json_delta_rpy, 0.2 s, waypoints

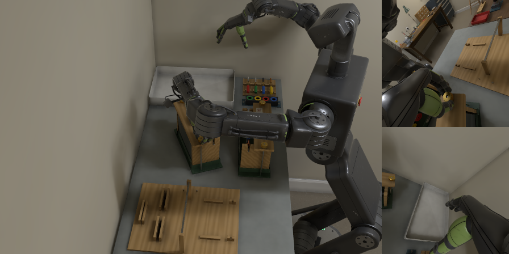R 470 -248 330, 0 0 -100, 100 1 0, 96, tips 15 -12 123, 21 106 124, 4 106 125, -13 107 122, -28 104 102. L 428 180 177, 1 1 -100, 95 -32 0, 16, tips 16 -29 125, 24 -61 126, 6 -61 125, -10 -43 56, -22 -41 51. Base. Camera -61 1376 1390, 30 -68 -67, -92 -40 -1

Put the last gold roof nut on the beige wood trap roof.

{"right": {"position": {"x": 0.1, "y": 0.8, "z": -0.2}, "rotation": {"roll": 0.0, "pitch": -0.1, "yaw": -0.5}}, "left": {"position": {"x": -1.5, "y": -0.4, "z": -1.0}, "rotation": {"roll": 0.0, "pitch": 0.1, "yaw": 0.0}, "grip": 0.24, "thumb": {"thumb_x": -0.3, "thumb_y": 4.4, "thumb_z": 0.0}, "index": {"index_x": -0.2, "index_y": -4.3, "index_z": -0.1}, "middle": {"middle_x": 0.1, "middle_y": -4.4, "middle_z": 0.0}, "ring": {"ring_x": -0.3, "ring_y": 0.4, "ring_z": 0.1}, "little": {"little_x": 0.6, "little_y": 0.7, "little_z": 0.8}}, "base": {"forward": 0.0, "left": -0.2, "turn_left": 0.0}}
